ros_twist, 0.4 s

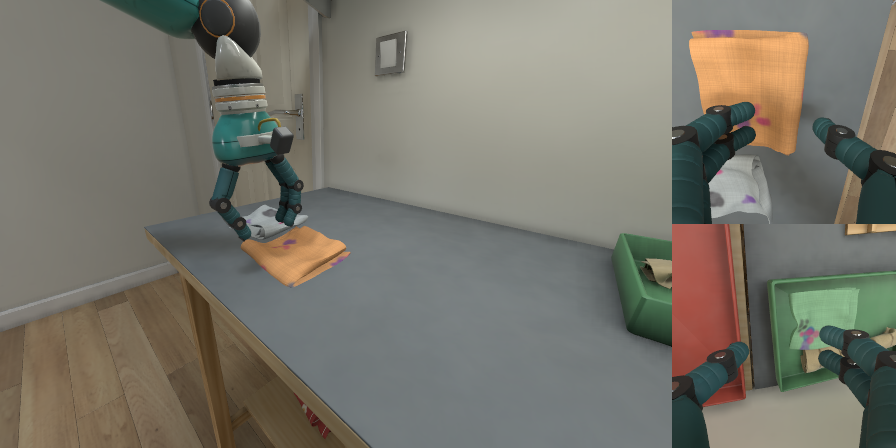R 629 -336 178, -2 27 -96, -10 96 27, 59, tips 0 -39 146, 12 38 147, -12 38 147. L 354 408 73, 11 1 -99, -99 1 -11, 48, tips 0 33 145, 12 -32 147, -12 -32 147. Base. Head 46 20. Camera 165 67 206, 65 67 -34, 72 -70 0

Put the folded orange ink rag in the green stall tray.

right_twist: {linear: {x: 0.000, y: 0.000, z: 0.000}, angular: {x: 0.00, y: 0.00, z: 0.00}}
right_gripper: {position: 0.060}
right_thumb: {thumb_x: 0.000, thumb_y: 0.000, thumb_z: 0.000}
right_index: {index_x: 0.000, index_y: 0.000, index_z: 0.000}
right_middle: {middle_x: 0.000, middle_y: 0.000, middle_z: 0.000}
left_twist: {linear: {x: 0.000, y: -0.005, z: -0.082}, angular: {x: 0.00, y: 0.00, z: 0.00}}
left_gripper: {position: 0.050}
left_thumb: {thumb_x: 0.000, thumb_y: 0.000, thumb_z: 0.000}
left_index: {index_x: 0.000, index_y: 0.000, index_z: 0.000}
left_middle: {middle_x: 0.000, middle_y: 0.000, middle_z: 0.000}
cmd_vel: {linear: {x: 0.000, y: 0.000}, angular: {z: 0.000}}
head: {pan: 0.00, tilt: 0.00}
